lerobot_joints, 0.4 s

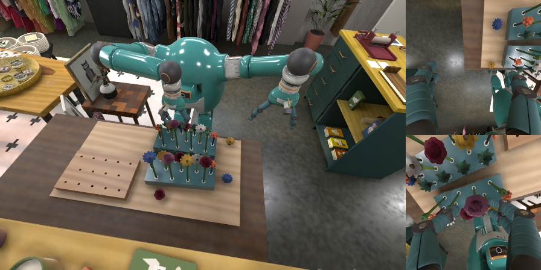R joints 134 39 -80 86 -63 94 0, 445 28 241, 0 0 -100, -22 -97 0, 53, tips 0 -36 146, 12 34 147, -12 35 147. L joints 136 94 -84 91 -66 115 -60, 426 395 324, 0 0 -100, 0 -100 0, 126, tips 0 75 145, 12 -74 147, -12 -74 147. Torso joints 433. Base. Camera 934 208 823, -61 -8 -79, -19 98 5
{"right_j1.pos": 133.6, "right_j2.pos": 38.7, "right_j3.pos": -79.5, "right_j4.pos": 85.8, "right_j5.pos": -63.3, "right_j6.pos": 94.2, "right_j7.pos": 0.1, "right_grip.pos": 42, "right_thumb_x.pos": 0.0, "right_thumb_y.pos": -35.8, "right_thumb_z.pos": 145.9, "right_index_x.pos": 11.5, "right_index_y.pos": 34.3, "right_index_z.pos": 146.6, "right_middle_x.pos": -11.5, "right_middle_y.pos": 34.6, "right_middle_z.pos": 146.8, "left_j1.pos": 136.1, "left_j2.pos": 94.3, "left_j3.pos": -84.4, "left_j4.pos": 91.1, "left_j5.pos": -65.9, "left_j6.pos": 114.9, "left_j7.pos": -59.8, "left_grip.pos": 100, "left_thumb_x.pos": 0.0, "left_thumb_y.pos": 75.1, "left_thumb_z.pos": 145.4, "left_index_x.pos": 11.5, "left_index_y.pos": -74.1, "left_index_z.pos": 146.5, "left_middle_x.pos": -11.5, "left_middle_y.pos": -74.1, "left_middle_z.pos": 146.5, "t1.pos": 433.0, "forward.pos": 0.0, "left.pos": 0.0, "turn_left.pos": 0.0}

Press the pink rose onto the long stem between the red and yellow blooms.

{"right_j1.pos": 132.8, "right_j2.pos": 38.7, "right_j3.pos": -79.8, "right_j4.pos": 86.7, "right_j5.pos": -63.9, "right_j6.pos": 93.3, "right_j7.pos": 0.5, "right_grip.pos": 30, "right_thumb_x.pos": 0.0, "right_thumb_y.pos": -27.2, "right_thumb_z.pos": 145.9, "right_index_x.pos": 11.5, "right_index_y.pos": 26.7, "right_index_z.pos": 146.6, "right_middle_x.pos": -11.5, "right_middle_y.pos": 27.0, "right_middle_z.pos": 146.8, "left_j1.pos": 136.1, "left_j2.pos": 94.3, "left_j3.pos": -84.4, "left_j4.pos": 91.2, "left_j5.pos": -65.9, "left_j6.pos": 114.9, "left_j7.pos": -59.8, "left_grip.pos": 100, "left_thumb_x.pos": 0.0, "left_thumb_y.pos": 75.1, "left_thumb_z.pos": 145.4, "left_index_x.pos": 11.5, "left_index_y.pos": -74.1, "left_index_z.pos": 146.5, "left_middle_x.pos": -11.5, "left_middle_y.pos": -74.1, "left_middle_z.pos": 146.5, "t1.pos": 433.1, "forward.pos": 0.0, "left.pos": 0.1, "turn_left.pos": 0.0}
